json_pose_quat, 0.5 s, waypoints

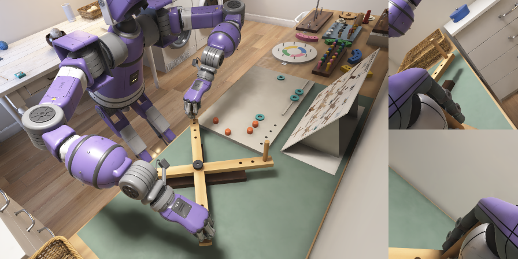R 680 -357 108, 20 5 -98, 96 17 21, 8, tips 16 34 124, 24 57 126, 6 56 126, -10 41 61. L 386 -19 123, 2 -15 -99, 0 99 -15, 8, tips 15 -33 125, 24 -55 126, 7 -57 125, -10 -41 61. Base. Camera 876 -542 736, -49 52 -70, 79 61 -10
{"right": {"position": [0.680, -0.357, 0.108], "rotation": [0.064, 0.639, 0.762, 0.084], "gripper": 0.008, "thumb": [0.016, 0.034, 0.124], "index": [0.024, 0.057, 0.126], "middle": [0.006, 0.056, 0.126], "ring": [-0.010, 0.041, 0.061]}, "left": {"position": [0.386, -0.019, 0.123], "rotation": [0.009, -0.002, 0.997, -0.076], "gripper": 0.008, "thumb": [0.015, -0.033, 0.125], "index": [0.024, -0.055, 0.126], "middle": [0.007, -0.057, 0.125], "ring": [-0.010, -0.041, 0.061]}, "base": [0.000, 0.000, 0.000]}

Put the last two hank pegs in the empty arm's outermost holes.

{"right": {"gripper": 0.000, "thumb": [0.015, 0.038, 0.123], "index": [0.023, 0.056, 0.125], "middle": [0.006, 0.054, 0.124], "ring": [-0.010, 0.041, 0.060]}, "left": {"position": [0.391, -0.025, 0.114], "rotation": [0.015, -0.002, 0.997, -0.075], "gripper": 0.000, "thumb": [0.016, -0.039, 0.124], "index": [0.023, -0.052, 0.125], "middle": [0.007, -0.055, 0.124]}}
